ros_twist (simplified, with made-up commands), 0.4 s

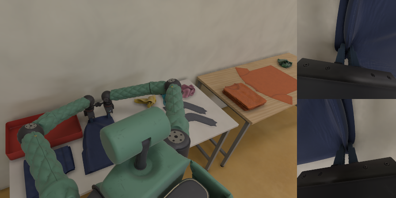R 795 -349 818, 0 0 -100, 95 -31 0, 10. L 835 -214 818, 0 0 -100, -95 31 0, 10. Base. Camera -188 267 1990, 51 -57 -65, -69 -72 9

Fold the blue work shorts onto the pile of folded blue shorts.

right_twist: {linear: {x: -0.004, y: 0.002, z: 0.000}, angular: {x: 0.01, y: -0.01, z: 0.00}}
right_gripper: {position: 0.006}
left_twist: {linear: {x: -0.003, y: 0.001, z: 0.001}, angular: {x: -0.02, y: 0.00, z: 0.00}}
left_gripper: {position: 0.005}
cmd_vel: {linear: {x: 0.000, y: 0.000}, angular: {z: 0.000}}
